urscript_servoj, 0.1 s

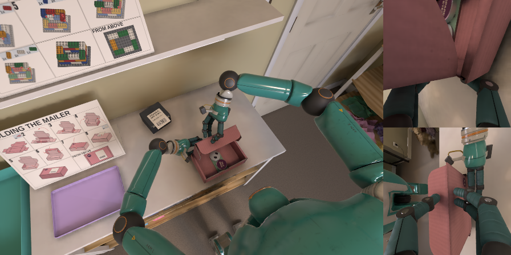R joints 92 35 -68 71 122 -84 57, 460 33 194, -39 44 -81, 91 4 -41, 25, tips 0 -22 144, 12 20 146, -12 21 146. L joints 58 46 -53 80 112 -59 -60, 496 61 37, -6 -77 -64, -14 64 -76, 29, tips 0 24 145, 12 -23 146, -12 -23 146. Torso joints 474. Base. Camera 169 238 891, 45 -19 -87, -41 -91 -1
servoj([1.6132, 0.6063, -1.1876, 1.2369, 2.1233, -1.4636, 0.9903]) # right
rq_move(203) # right
set_thumb([0.000, -0.022, 0.144]) # right
set_index([0.012, 0.020, 0.146]) # right
set_middle([-0.012, 0.021, 0.146]) # right
servoj([1.0038, 0.7980, -0.9255, 1.3883, 1.9496, -1.0239, -1.0427]) # left
rq_move(196) # left
set_thumb([0.000, 0.024, 0.145]) # left
set_index([0.012, -0.023, 0.146]) # left
set_middle([-0.012, -0.023, 0.146]) # left
set_torso([0.474])
set_base([0.000, 0.000, 0.0000])

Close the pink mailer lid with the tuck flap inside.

servoj([1.5951, 0.6971, -1.1934, 1.4780, 2.0225, -1.3226, 1.0761]) # right
rq_move(188) # right
set_thumb([0.000, -0.026, 0.146]) # right
set_index([0.012, 0.024, 0.147]) # right
set_middle([-0.012, 0.024, 0.147]) # right
servoj([1.0044, 0.7991, -0.9253, 1.3896, 1.9494, -1.0239, -1.0419]) # left
rq_move(195) # left
